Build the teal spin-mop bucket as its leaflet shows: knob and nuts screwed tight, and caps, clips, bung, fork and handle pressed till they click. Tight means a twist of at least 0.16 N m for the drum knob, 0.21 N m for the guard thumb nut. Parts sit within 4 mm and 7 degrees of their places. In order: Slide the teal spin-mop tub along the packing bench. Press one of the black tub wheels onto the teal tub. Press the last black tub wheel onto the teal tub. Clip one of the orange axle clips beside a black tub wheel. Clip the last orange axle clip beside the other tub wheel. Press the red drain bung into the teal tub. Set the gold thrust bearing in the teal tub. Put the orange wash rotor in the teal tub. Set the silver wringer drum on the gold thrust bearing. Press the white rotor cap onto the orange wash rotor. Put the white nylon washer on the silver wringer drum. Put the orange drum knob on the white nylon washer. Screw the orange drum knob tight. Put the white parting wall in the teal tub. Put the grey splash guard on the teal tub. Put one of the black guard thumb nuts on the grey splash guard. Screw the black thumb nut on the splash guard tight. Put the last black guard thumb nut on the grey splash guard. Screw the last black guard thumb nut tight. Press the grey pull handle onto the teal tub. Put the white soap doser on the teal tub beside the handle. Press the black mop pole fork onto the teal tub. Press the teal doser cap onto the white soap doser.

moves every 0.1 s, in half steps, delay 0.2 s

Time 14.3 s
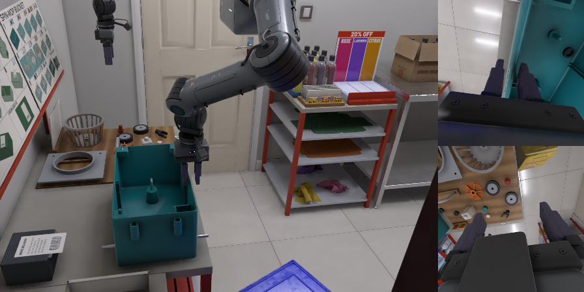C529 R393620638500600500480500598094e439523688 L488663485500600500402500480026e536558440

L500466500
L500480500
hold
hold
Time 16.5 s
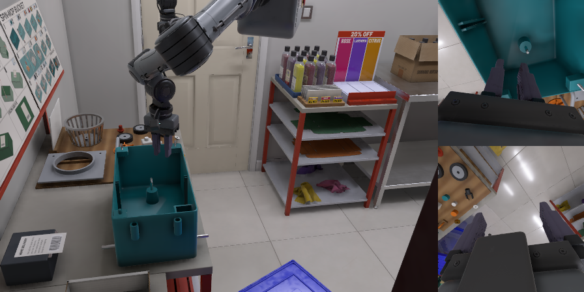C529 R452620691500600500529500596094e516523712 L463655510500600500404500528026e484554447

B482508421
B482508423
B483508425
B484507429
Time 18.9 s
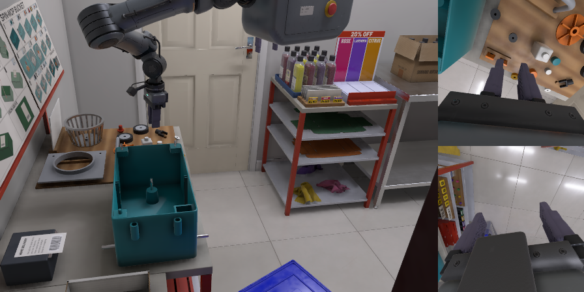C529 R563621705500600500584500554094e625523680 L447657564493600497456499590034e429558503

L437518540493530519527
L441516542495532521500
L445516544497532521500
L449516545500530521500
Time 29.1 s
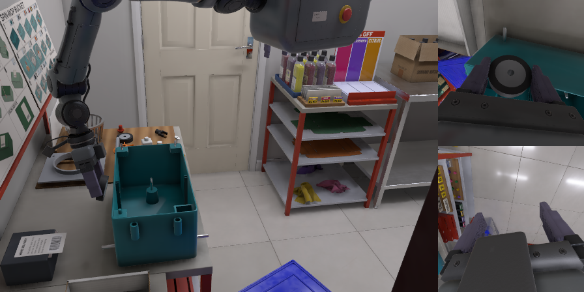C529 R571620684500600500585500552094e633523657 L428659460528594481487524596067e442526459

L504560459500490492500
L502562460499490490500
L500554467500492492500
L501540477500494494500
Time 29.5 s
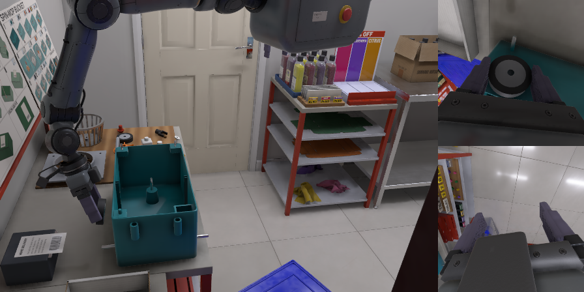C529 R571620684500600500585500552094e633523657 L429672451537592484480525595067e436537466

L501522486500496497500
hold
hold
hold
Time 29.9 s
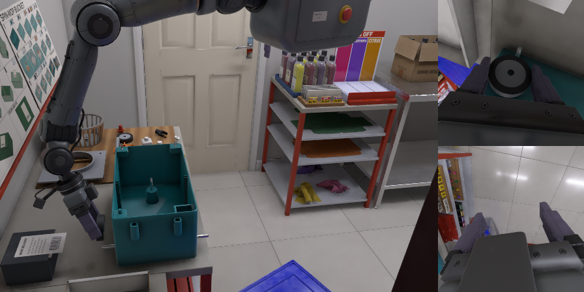C529 R571620684500600500585500552094e633523657 L429680446541590485478526594067e435548472

hold
L486524496498500507500
L472548493497500511500
L479556495499500501500
L489554497503500489500
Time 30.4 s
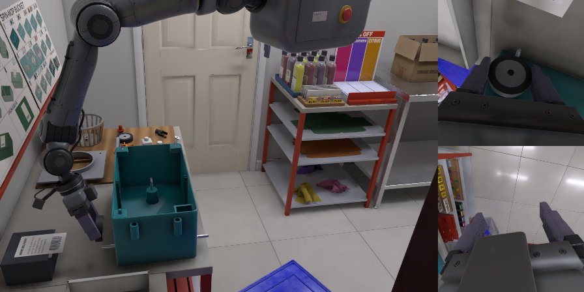C529 R571621683500600500585500552094e633523657 L427682446539591485477525594067e435549473

L497550497504500483500
L503542500504500483500
L513524502502500490500
L518510502502500496500
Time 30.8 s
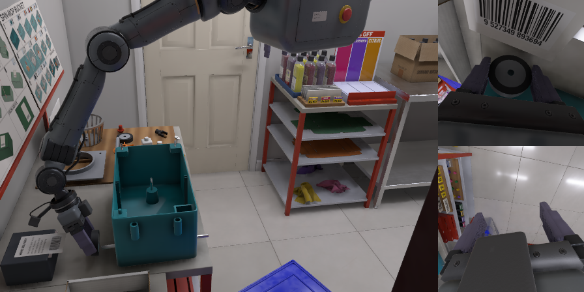C529 R571620684500600500585500552094e633523657 L424694445545588486478526594067e439569480

L510500502
L504500502
hold
hold
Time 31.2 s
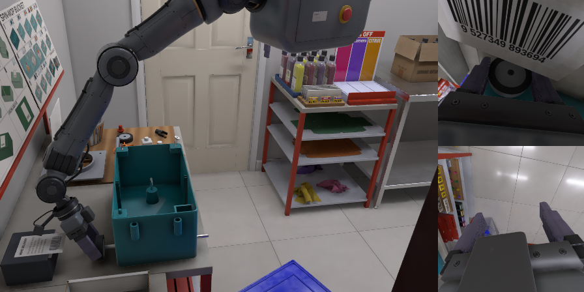C529 R571621684500600500585500552094e633523657 L428697445549586488480525595067e442575482

L515500505
L532500509
L535500509
L531500507
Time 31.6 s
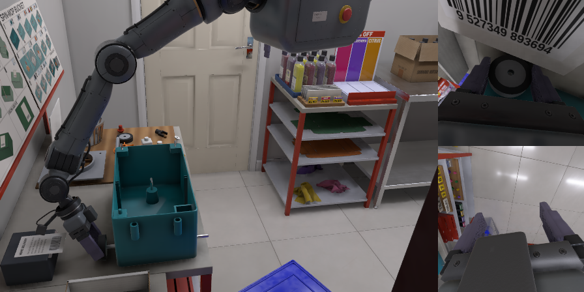C529 R571621684500600500585500552094e633523657 L430697446549586488480525595067e441574481

L518500505e491488502
hold
hold
hold
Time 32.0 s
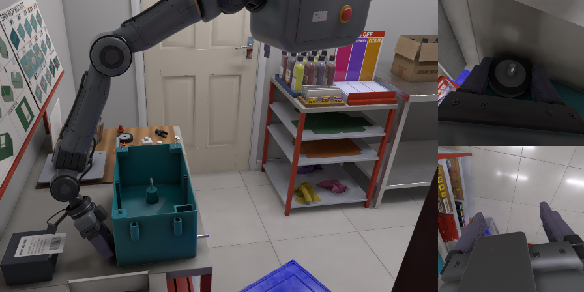C529 R571621684500600500585500552094e633523657 L435697447549586488480525595067e439569480

L500500500500500500513
hold
hold
hold
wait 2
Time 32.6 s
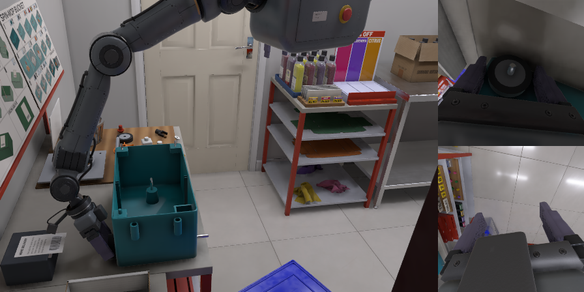C529 R571620684500600500585500552094e633523657 L435697447549586487480525595080e439569481

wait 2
L487486501
L474468501
L469450504
L474440507499502501510
L480432523500504506500
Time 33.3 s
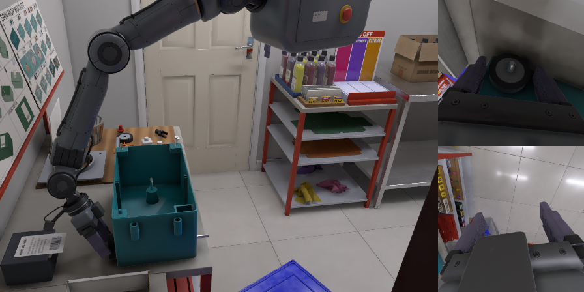C529 R571620684500600500585500552094e633523657 L432694448549586487480525595080e437566480

L489426539500508508500
L493426546499510511500
L494432548501512510500
L493436546500510508500
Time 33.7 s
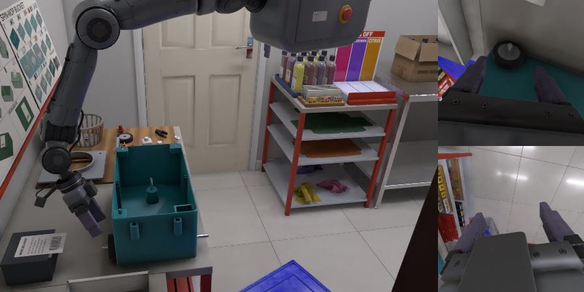C529 R571621684500600500585500552094e633523657 L428679453545588485482525595080e433548475

L492440545500510508500
L490444549499510511500
L488450556501512513500
L486460574502516517500
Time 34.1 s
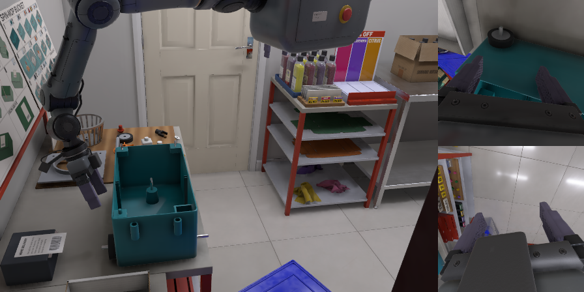C529 R571621684500600500585500552094e633523657 L427664463536592482488524596090e438535464

L484470590503518521500
L483478601504520523500
L482484602504522523500
L481488605506522524500
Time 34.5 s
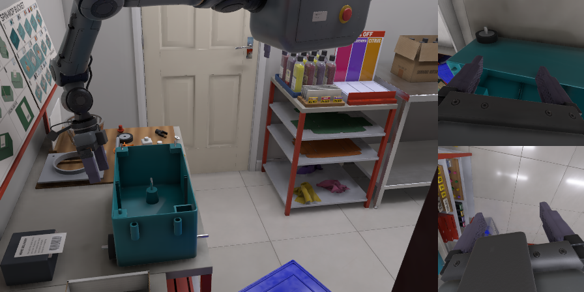C529 R571621684500600500585500552094e633523657 L424654479521596480496521598090e441530459

L483490604506522524500
L483496595506520522500
L483502593507518520500
L483514593507520520500
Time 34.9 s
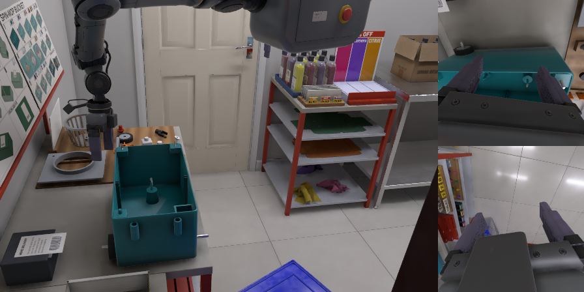C529 R571621684500600500585500552094e633523657 L420651502499598482510518598090e438532464

L485524597509520522500
L484530600510520520500
L483534601510522520500
L483534601512522522500
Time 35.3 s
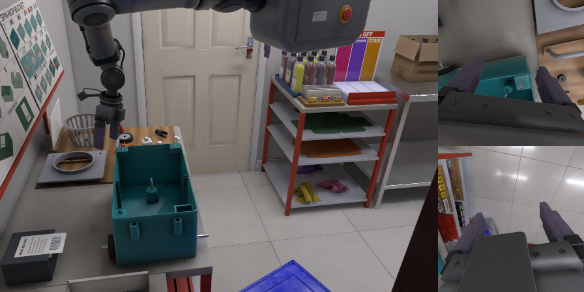C529 R571620684500600500585500552094e633523657 L417654523481598490522514597090e432538474

L484534603513520521500
L486534601513520521500
L486532604513522521500e492536560
L486532601515522519500e495532561
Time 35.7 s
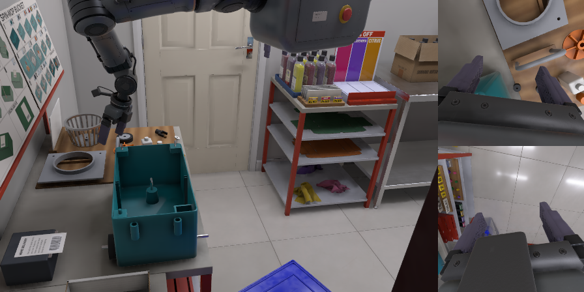C529 R571621684500600500585500552094e633523657 L413662546466594502535511593090e428547487

L484532603516520518500
L486530596516520518500
L488530594515520516500
L488532594515520516500
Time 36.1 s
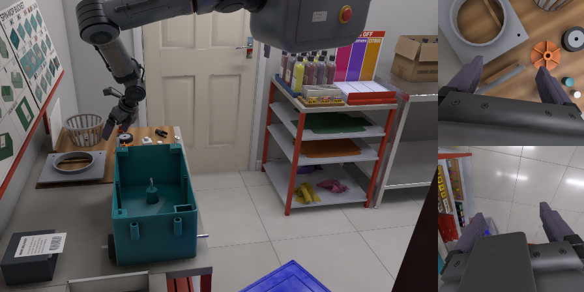C529 R571621684500600500585500552094e633523657 L410669569454587518548507587090e428555501

L489532599517520517500
L489532599519522515500
L487534600518522514500e527542572
L487532597518520514500e534544574
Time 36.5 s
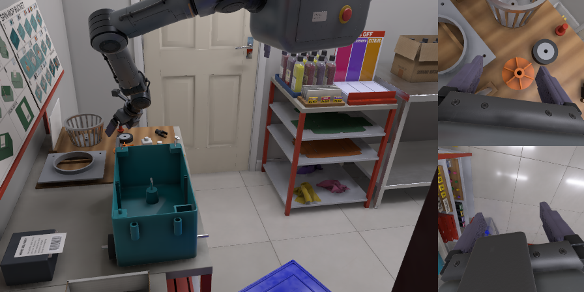C529 R571620684500600500585500552094e633523657 L408676591448577535560504580090e430564514

L491530592518520514500e540548569
L493526570514516509500
L494516548509510508500
L494508524
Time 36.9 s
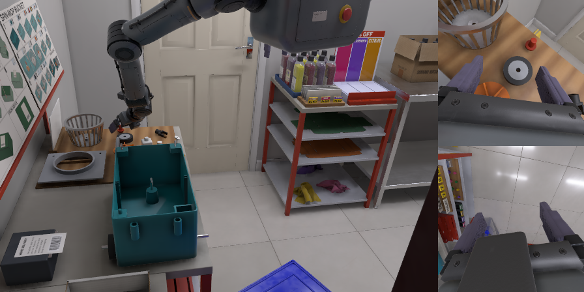C529 R571621684500600500585500552094e633523657 L406683613447566553572501570090e438574530

L498504507501502501500
hold
L500500497
L501502499
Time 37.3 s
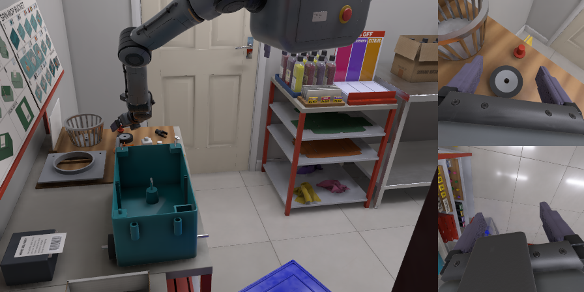C529 R571620684500600500585500552094e633523657 L405685620447562559575501566090e443579535

L500516500
L500534500501500499500
L499544499
L499544499
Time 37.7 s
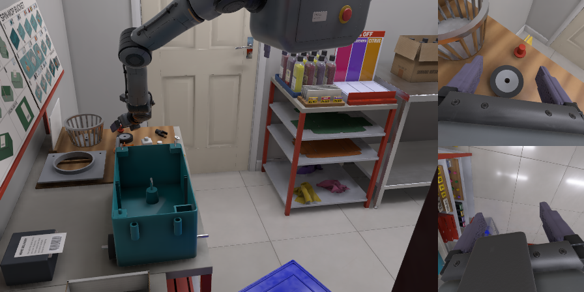C529 R571621684500600500585500552094e633523657 L405687619448562559575501566090e444580535

L500536500
L500528500500500500467
L499516499
hold
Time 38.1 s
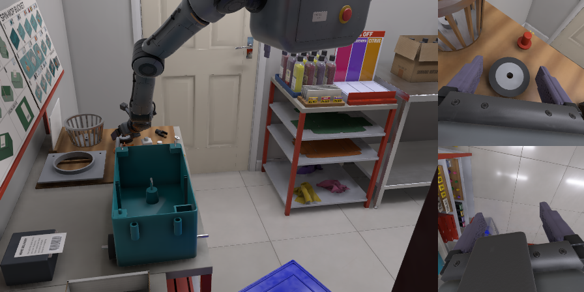C529 R571620684500600500585500552094e633523657 L405696619448562559575500566090e453588539

L499500501
hold
hold
hold
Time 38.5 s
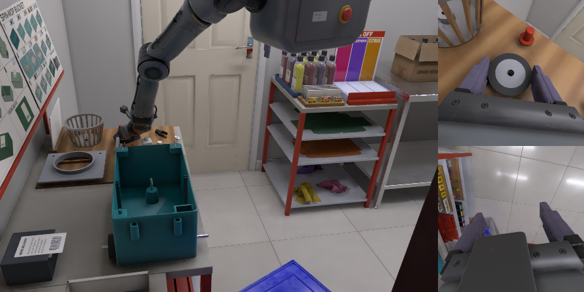C529 R571621684500600500585500552094e633523657 L405698619448562559575500566069e456590540

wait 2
L500478500
L500456500
L494438500
L500428500
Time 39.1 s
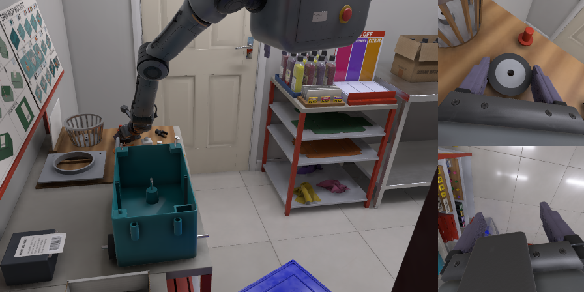C529 R571621684500600500585500552094e633523657 L406697619448562559575500566069e453589539

L501416499
L499406499e445428466
L499402501
L499404501
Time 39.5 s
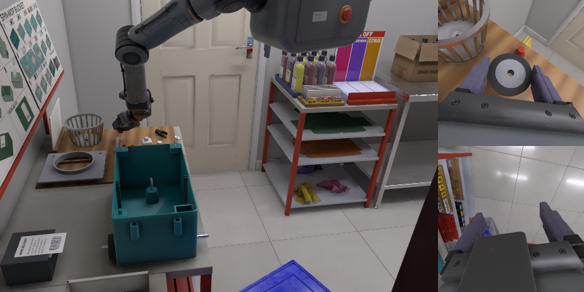C529 R571620684500600500585500552094e633523657 L405681619448562559575500566069e439575532

L500412500
L500420500
L500436500
L499454501
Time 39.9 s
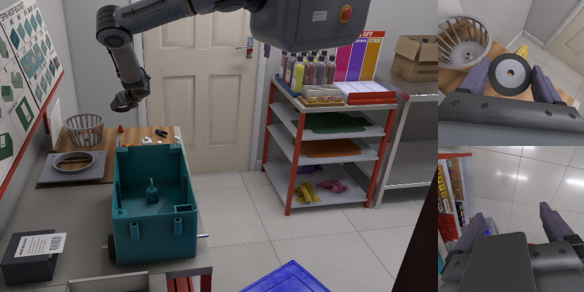C529 R571621684500600500585500552094e633523657 L405659619448562559575500566069e430561524

L499478501
hold
hold
hold
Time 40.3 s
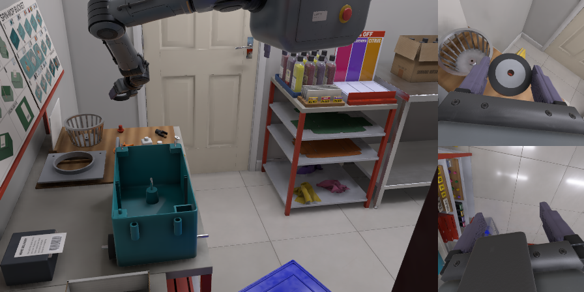C529 R571621684500600500585500552094e633523657 L405649619448562559575500566069e428555519

hold
B501499502
B502495509
B504490520
B506485531
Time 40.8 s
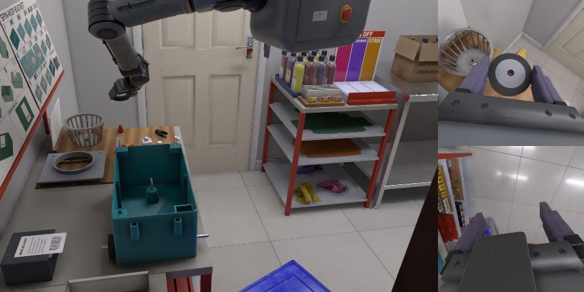C529 R570621684500600500585500553094e633523657 L405649619448562559575500567069e428555519

B509480540
B511476548
B512472556
B514469563
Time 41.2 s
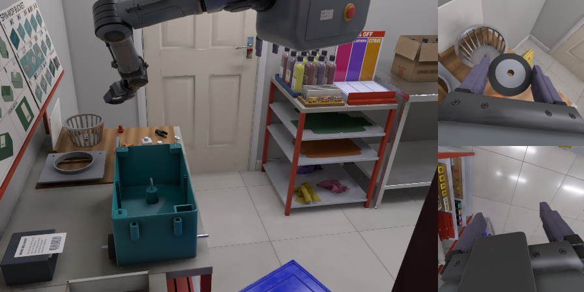C529 R559621690500600500579500561094e626523668 L401649608442562553567500574069e434555512

B516467568
B517465572
B517463575
B518462577
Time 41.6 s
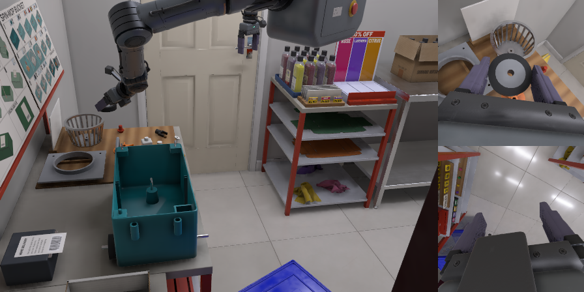C529 R536621699500600500565500576094e607523690 L398649587432562540551500586069e448555500

B518462578
L499498501 B518463577
B517464574
B516466570
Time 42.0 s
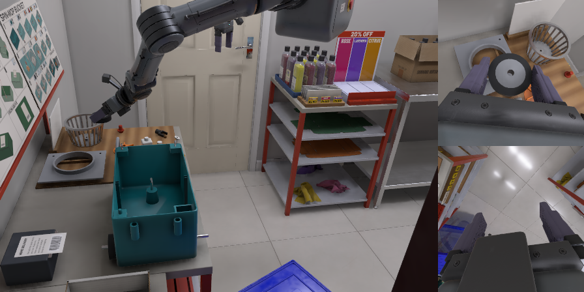C529 R507620703500600500545500589094e578523711 L400649561425562523529500596069e469555489

B514469564
B513472558
B511475551
B509479542
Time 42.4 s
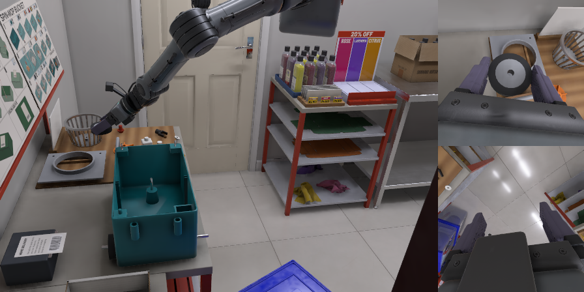C529 R482620701500600500525500597094e548523723 L406649539422562507509500600069e490555483

B507484533
B505489523
B503493513
hold
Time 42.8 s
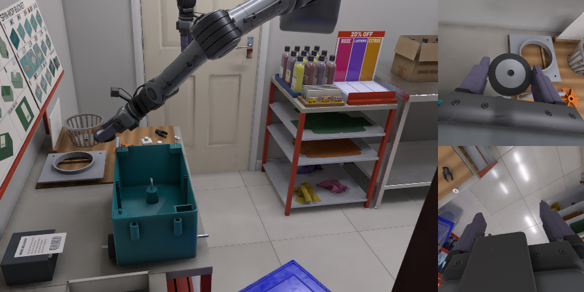C529 R467620697500600500513500599094e528523728 L412649528421562497496500600069e503555482

hold
hold
hold
hold
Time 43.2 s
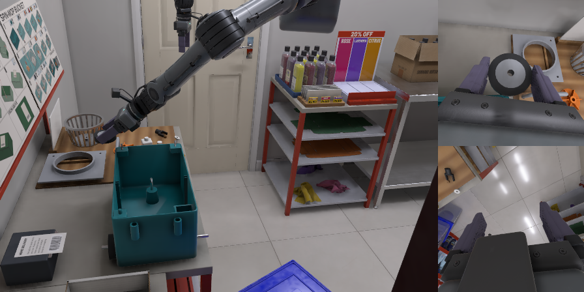C529 R465621697500600500512500599094e525523729 L413649526421562496495500600069e505555482

L509498492497492500500
L519498483496482498500
L524498479494476500500
L524498476494476500500
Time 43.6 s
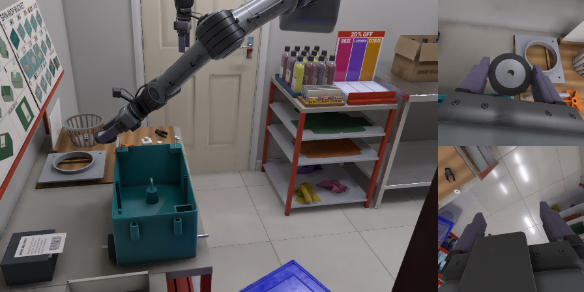C529 R465620697500600500512500599094e525523729 L414649525422562492491501600069e505555482

L524498479494476500500
L525498477494476500500
L525498480494476500500
L525496477496474501500
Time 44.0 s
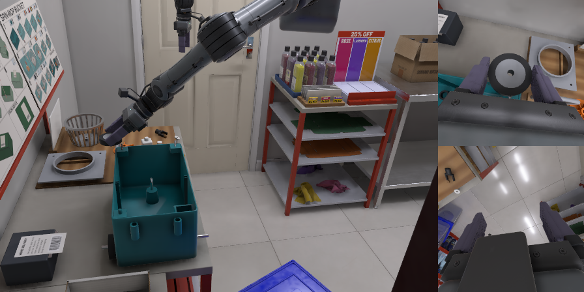C529 R465621697500600500512500599094e525523729 L419648520425561475472505596069e506557481

L525498477499474501500
L527500479503476503500
L530500476505474506500
L534500472505470506500
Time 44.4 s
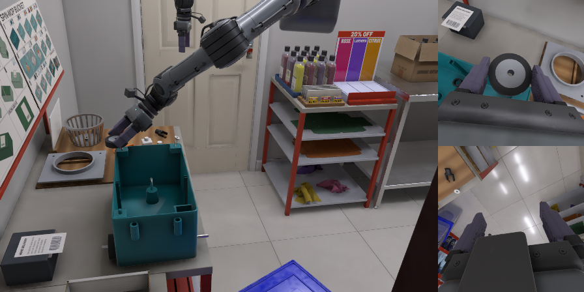C529 R465620697500600500512500599094e525523729 L425648515431560460454507589069e508560482

L536500471507466507500
L538500471508466509500
L540500472509468510500
L540502472511468512500
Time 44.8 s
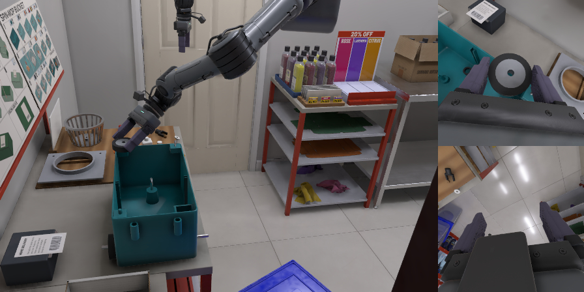C529 R465620697500600500512500599094e525523729 L433648509439559448434499575069e513566480

L537502472513470512500
L538502474518472514500
L537500475519472515500
L537500475519474515500
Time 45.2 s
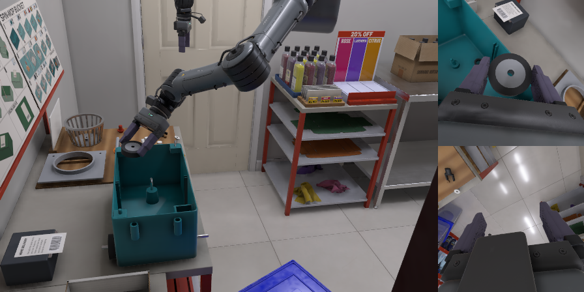C529 R465620697500600500512500599094e525523729 L441648503447560440419486557069e522573478

L537502475520474514500
L535502476520474514500
L535502476522476515500
L534500478523478517500
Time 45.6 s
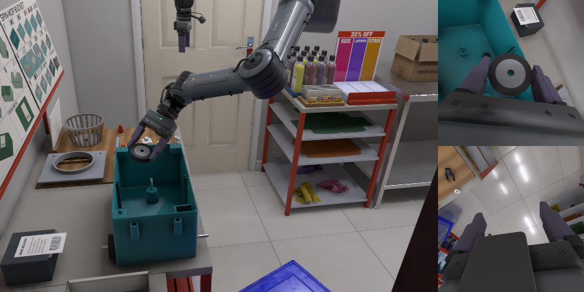C529 R465621697500600500512500599094e525523729 L450649497453564439412469535069e533576474

L534502478523480517500
L532502479523480517500
L531502480526480517500
L531502480526482517500
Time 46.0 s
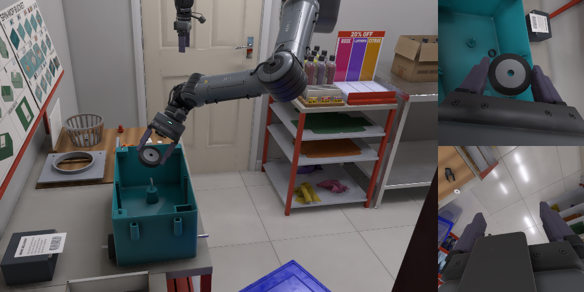C529 R465620697500600500512500599094e525523729 L457649492455569443413453513069e544576470

L531502480526482517500
L530500479526482517500
L532502482526480517500
L531502480525480516500
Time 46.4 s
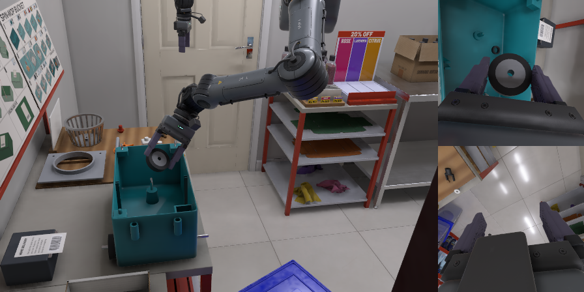C529 R465620697500600500512500599094e525523729 L464649488453574451419442490069e555572466

L529502482525482516500e524454479
L531502480526482517500e520444477
L528500480526482517500
L528500483523482514500
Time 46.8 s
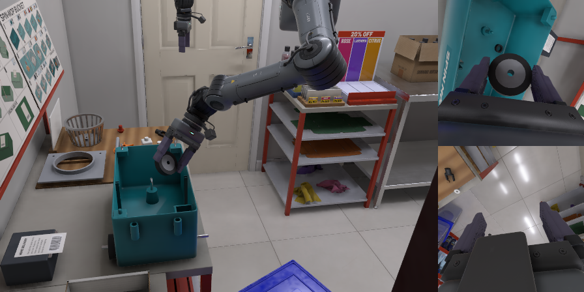C529 R465620697500600500512500599094e525523729 L471650483450576459430437466069e562564462

L524498484520484514500
L521500487520486514500
L521502487519486512500e552504507
L521500487518486511500e571526520
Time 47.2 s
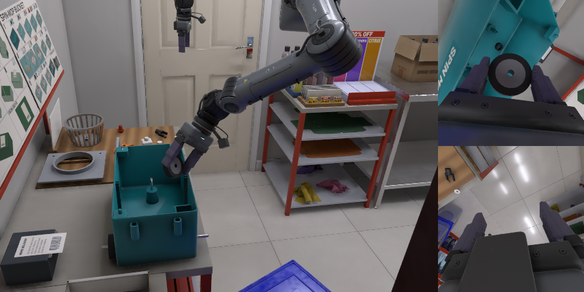C529 R465620697500600500512500599094e525523729 L477650480446577467443437446069e568555459

L522500486516486509500e578534527
L521500484515486511500e572536532
L519500485515484511500e567536536
L522502486516482509500e564538542
